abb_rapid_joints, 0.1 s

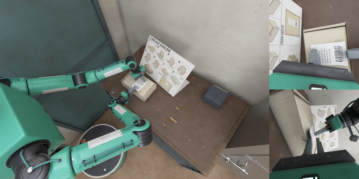R joints 72 23 -125 100 -22 -83 36, 639 -91 117, 98 5 -17, 17 1 98, 16. L joints 52 -11 -32 46 34 -78 -77, 744 -96 112, 13 -38 -91, -95 23 -23, 0. Torso joints 811. Base. Camera 399 -500 1004, 23 40 -88, 69 -71 -14
T_ROB_R: MoveAbsJ [71.6,23.2,-125.2,99.5,-21.9,-83.5,35.7], vmax, fine, tool0;
T_ROB_R: g_MoveTo 16.2;
T_ROB_L: MoveAbsJ [52.2,-10.7,-31.8,45.9,34.4,-77.8,-76.7], vmax, fine, tool0;
T_ROB_L: g_MoveTo 0.0;
Set_torso [811.3];
Set_base [0.0,0.0,0.0];

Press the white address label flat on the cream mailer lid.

T_ROB_R: MoveAbsJ [71.6,24.3,-125.2,103.1,-22.3,-85.8,34.5], vmax, fine, tool0;
T_ROB_R: g_MoveTo 20.2;
T_ROB_L: MoveAbsJ [52.2,-10.8,-31.8,45.3,34.4,-77.3,-76.9], vmax, fine, tool0;
Set_base [0.0,0.1,0.0];
